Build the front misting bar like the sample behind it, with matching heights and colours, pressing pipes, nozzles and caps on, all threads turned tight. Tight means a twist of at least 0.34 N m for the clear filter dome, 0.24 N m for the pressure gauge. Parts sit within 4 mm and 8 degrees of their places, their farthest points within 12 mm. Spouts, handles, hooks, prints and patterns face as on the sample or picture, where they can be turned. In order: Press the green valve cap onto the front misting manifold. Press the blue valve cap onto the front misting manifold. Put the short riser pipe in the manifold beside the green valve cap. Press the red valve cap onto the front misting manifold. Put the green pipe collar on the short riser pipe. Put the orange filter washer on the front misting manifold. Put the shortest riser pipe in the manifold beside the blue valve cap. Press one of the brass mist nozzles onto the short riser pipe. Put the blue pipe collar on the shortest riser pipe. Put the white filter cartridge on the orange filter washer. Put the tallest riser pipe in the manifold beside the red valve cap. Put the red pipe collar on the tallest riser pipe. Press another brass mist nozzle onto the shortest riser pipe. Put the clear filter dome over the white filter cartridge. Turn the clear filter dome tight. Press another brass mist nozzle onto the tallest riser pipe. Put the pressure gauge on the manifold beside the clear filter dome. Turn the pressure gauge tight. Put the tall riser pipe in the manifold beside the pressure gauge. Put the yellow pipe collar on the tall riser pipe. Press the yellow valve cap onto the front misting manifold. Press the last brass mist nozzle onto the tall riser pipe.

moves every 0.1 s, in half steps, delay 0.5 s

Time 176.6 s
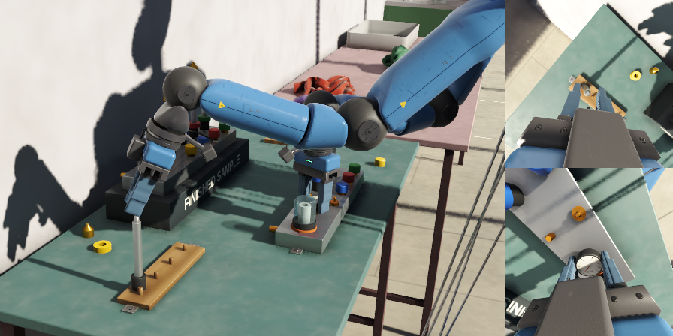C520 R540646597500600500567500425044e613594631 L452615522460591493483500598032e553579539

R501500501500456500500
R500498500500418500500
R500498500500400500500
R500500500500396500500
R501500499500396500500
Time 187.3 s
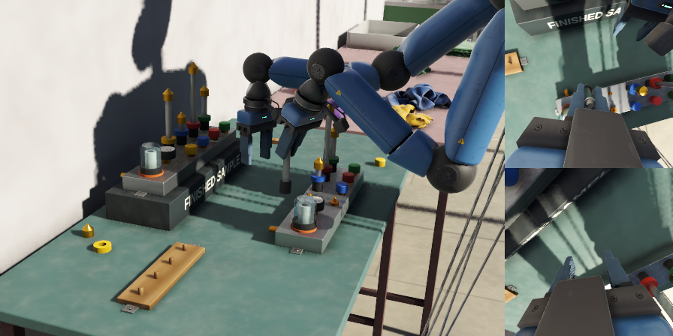C520 R508637647501600500570500571056e587577649 L525617605470591529571501570018e603606558

hold
hold
L499506499
L499514499
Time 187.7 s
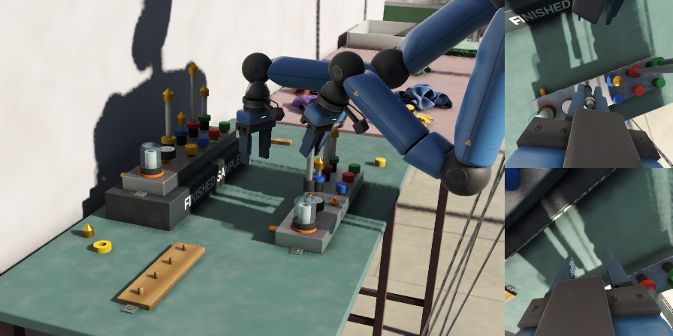C520 R507637648500600500570500572056e587576650 L538621617474591531577500564018e609606557

L499516499
L500514500
L500514500
L500516500
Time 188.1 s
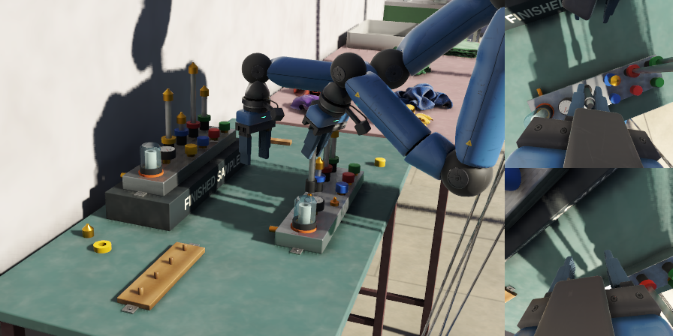C520 R507637648500600500570500572056e587576650 L539621617474591531577500564018e609607557

L500516500
L501516499
L501520499
L501532499
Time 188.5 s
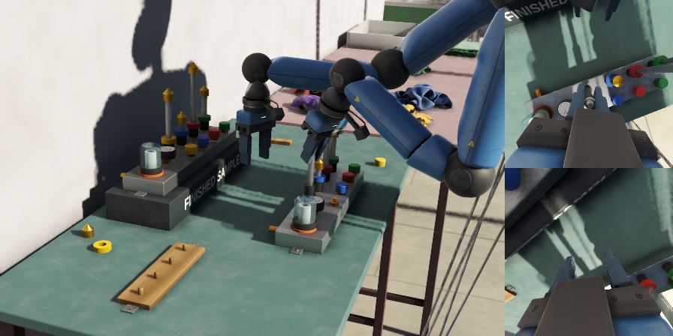C520 R507637648500600500570500572056e587576650 L538624617474591531577500564018e610607556

L501540499
L500548497
L500548497
R494504500 L503546494
